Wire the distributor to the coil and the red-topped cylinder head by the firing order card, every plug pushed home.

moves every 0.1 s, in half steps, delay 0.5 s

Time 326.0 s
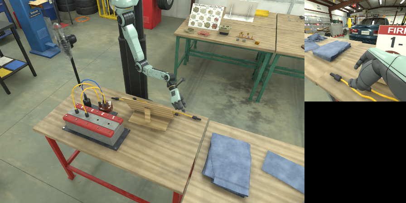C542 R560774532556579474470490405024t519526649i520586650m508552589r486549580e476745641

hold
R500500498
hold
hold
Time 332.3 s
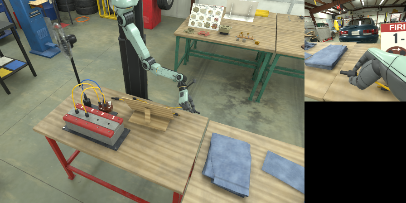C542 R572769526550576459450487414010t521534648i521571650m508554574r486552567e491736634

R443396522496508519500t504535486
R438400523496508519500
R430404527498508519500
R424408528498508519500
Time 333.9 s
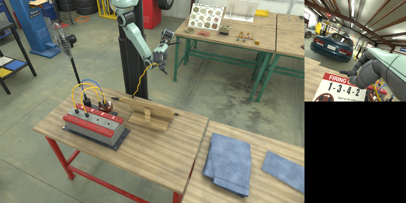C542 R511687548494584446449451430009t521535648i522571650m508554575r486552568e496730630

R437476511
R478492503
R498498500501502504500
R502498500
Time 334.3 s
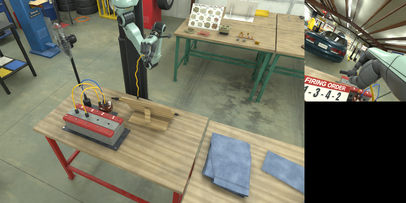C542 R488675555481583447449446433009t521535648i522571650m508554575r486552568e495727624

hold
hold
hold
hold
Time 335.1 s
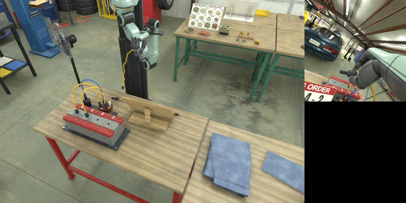C542 R474669558472582450449444435009t521535648i522571650m508554575r486552568e493724619

R451488499504506507500
R403480496508512515500
R391492473515512519500
R401510445521510520500
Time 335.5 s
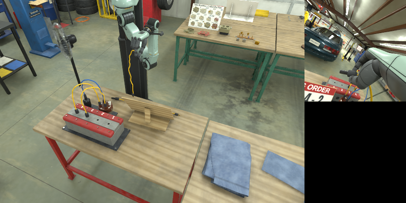C542 R474669558472582450449444435009t521535648i522571650m508554575r486552568e493724618

R432532422523508517500
R463550404524506515500
R482560397524504513500
R486566397521500511500
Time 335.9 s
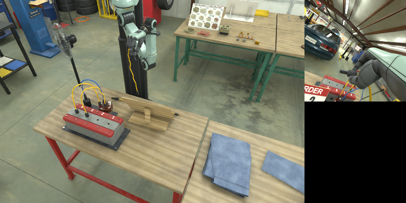C542 R463667557466582454449443436009t522535648i522571650m508554575r486552568e489723613

R480570398521500509500
R473572402520500508500
R460572409518500506500
R447570416518500506500
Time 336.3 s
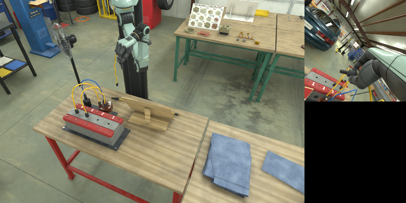C542 R446673542453583472452448429009t522535648i522571650m508554575r486552568e475723606

R433568427520500506500
R422566438519502504500
R413566447517502504500
R411568455520502506500
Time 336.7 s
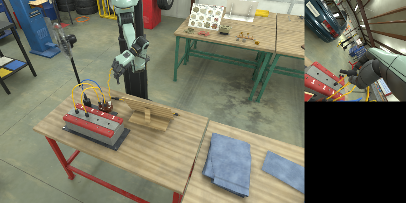C542 R441688520446583488454458421009t522535648i522571650m508554575r486552568e468721602

R413574463522502505500
R421584470522502505500
R439596477524500505500
R459604485525500502500
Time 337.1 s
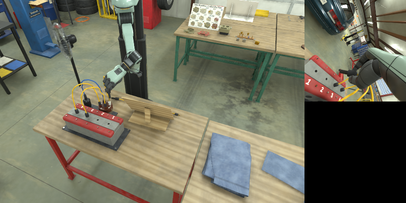C542 R426703505442582503454470417009t522535648i522571650m508554575r486552568e459718597

R486596493521500501500
R505578497517498502500
R513556501513496501500
R513534501
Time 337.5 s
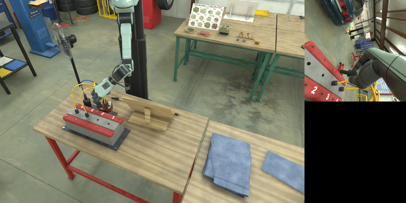C542 R406720497439577518452483414009t522535648i522571650m508554575r486552568e449714593

R509516502502498500500
R502506501t503528490i504472488r500500499
Rt502521494i503479492m500500499r500500498
Rt501515496i501484495
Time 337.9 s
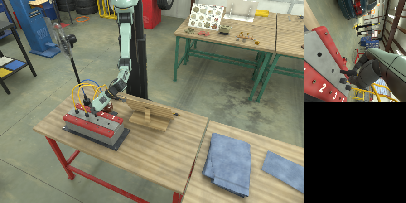C542 R401740496438572532452497413009t522535648i522571650m508554575r486552568e447711590

Rr499500500
Rm500500501r500500501
hold
hold
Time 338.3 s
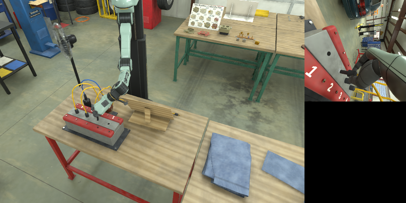C542 R402744496437571533453500412009t522535648i523572650m508554575r486552567e448711591

R502500500
hold
hold
hold
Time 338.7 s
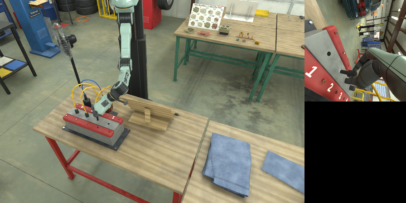C542 R402744496438571533453500412010t522534649i521572650m508554574r486552566e448711591

R500504498502500500500
R499510494
R499508494501500498500
R500502498
R500498500500500500500
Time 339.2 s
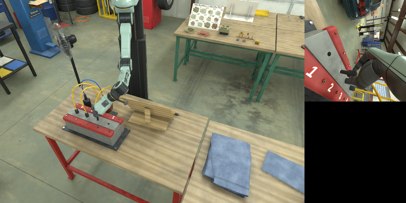C542 R402744496438571533453500412010t522534649i521572650m508554575r486552567e448711591

hold
hold
Rt500516495
hold
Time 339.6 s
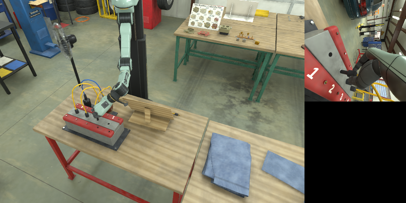C542 R402746495438571534453501412010t522534649i521572650m508554575r486552567e447709589

R498500500
hold
R498504500
R498506500
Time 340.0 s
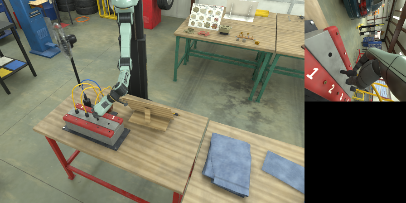C542 R402746495438571534453501412010t522534649i521572650m508554575r486552567e447709589

R500506500
R500506500
hold
hold
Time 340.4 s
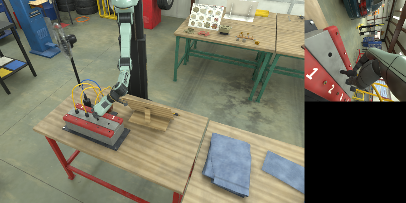C542 R402746495438571534453501412010t522534648i521572650m508554575r486552567e447709589

Rt499516496i503484494
hold
hold
R502502500502500501500t500519495i503483494
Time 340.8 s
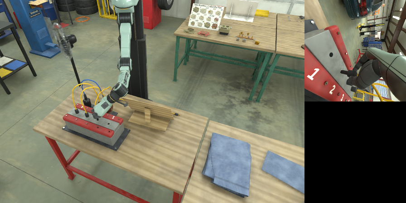C542 R402747495438571534453501412010t522534648i521572650m508554575r486552567e447709589

R501506498505500503500t500522493i503479492
R501510498t501526492i504476490
R502514500t501529490i505473488
R500514502496500501500t502532488i506470486
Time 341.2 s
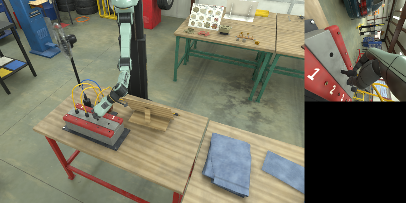C542 R402748495438571534453501412010t522533648i522571650m508554575r486552567e447709589

R500514502495500503500t501529490i505473488
R501516504495500503500t503532488i506470486
R503520503493500504500t504535487i507466484
R500522502491500504500i506466484
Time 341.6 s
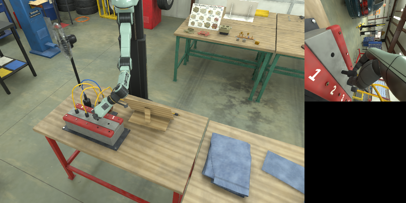C542 R402749495437569536453503412010t521534648i521571650m508554575r486552567e448708588

R500520502493500504500
R499524504497500503500
R499530504
R499534502
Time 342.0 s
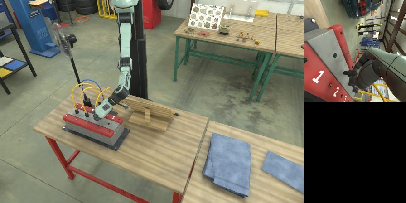C542 R402751495436569533453498412009t520534648i522571650m508555575r486552567e448710590

R497534503t509535486
R497532503
R497530505
Rt507534487
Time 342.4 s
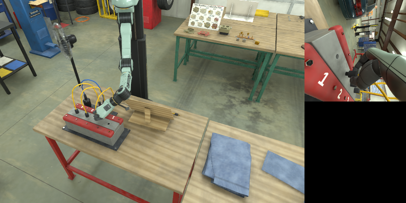C542 R402753495433569529453491412009t517535648i521571650m508554575r486552567e449713592

R499526502501500498500
hold
hold
R496512501509500496500
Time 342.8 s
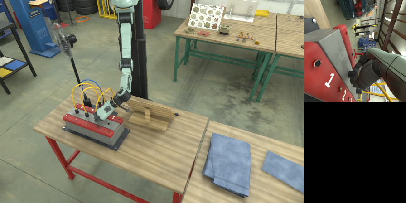C542 R402756495433569529453491412009t517535648i521571650m508554575r486552567e449713592

R496500499517500492500
R496498499517500492500
R498496500511500493500
R499494502t503532488i505470486
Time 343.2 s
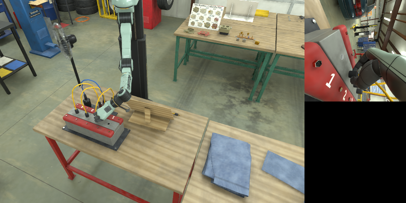C542 R403757495433569528453490412009t516535648i521571650m508554575r486552567e449713592

Rt503535486i507467484
Rt502535486
R500498502502500500500t501535486
hold
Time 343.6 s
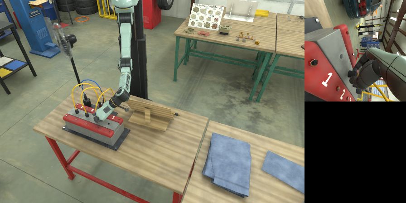C542 R402756494436569534453499412009t519534648i521571650m508554575r486552567e448710589

hold
R500500502t500519495i503482494
R500502502t499500500i500499500
Rt500499500i500501500
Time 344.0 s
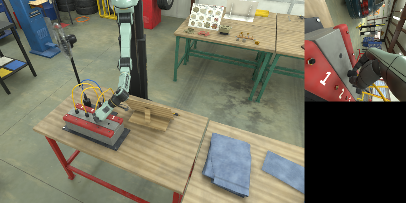C542 R402756495437569535453501412009t520534648i521571650m508554575r486552567e448709589

R500500500
R504494499t500500499i500500499
R509486496t500499500i500500499
R517476492t500496500i499504500m500500501r500500501
R522466491t500494500i499509500m500501504r500498505
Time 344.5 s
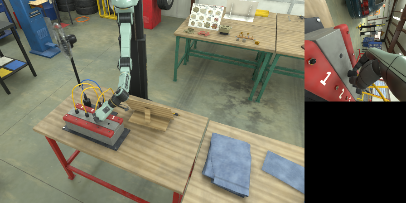C542 R402756494437569535453502412011t520533649i521572650m508554575r486552567e448708589

R526460496503492495500t500497500m500499506r500496508
R530456503506484492500t500501500m500498509r500497508
R530454513507480494500i500501500m500499505r500499507
R528452522507478494500r500500505
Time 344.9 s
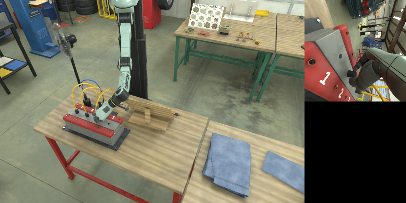C542 R403755494437569535453502412013t520532648i521574650m508555575r486552567e448707588

R527454528507478494500m500500503
R527452535507478496500m500500503
R525452543508478498500
R522452550506478499500m500500502
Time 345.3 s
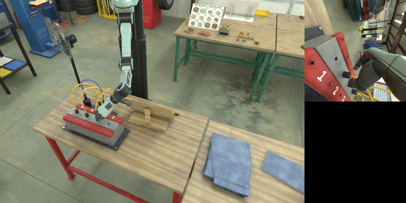C542 R409746493437570533459505409021t520528648i520582650m508553582r486548574e450708589

R522450557506476499500
R524448564506474499500m499500502
R522448569506474499500
R518452576508474500500m500500501
